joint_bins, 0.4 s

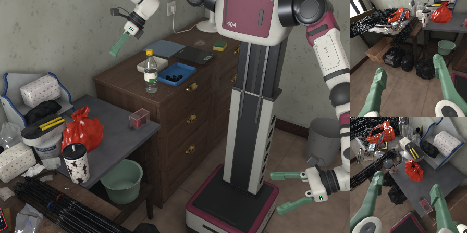R joints 1 97 136 -127 78 107, 371 -395 424, 58 -36 -73, -73 -63 -27, 100. L joints 23 40 53 105 -76 95, 503 320 217, 44 -80 -41, -85 -52 11, 100. Torso joints 877. Camera 1195 455 944, -67 -47 -58, -57 82 -1

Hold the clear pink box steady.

126 120 122 130 130 113 194 128 128 128 128 128 128 255 128
